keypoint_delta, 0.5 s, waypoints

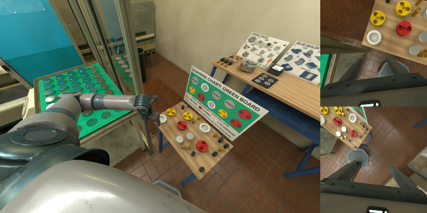R 444 279 24, 0 100 0, 91 0 -42, 128. L -53 649 409, 12 97 22, 87 0 -49, 91. Base. Head 25 50. Camera 763, 0 77 64, 100 0 0

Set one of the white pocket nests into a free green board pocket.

R501500500499500500499501500 L560517564501498514492499495 B500500500
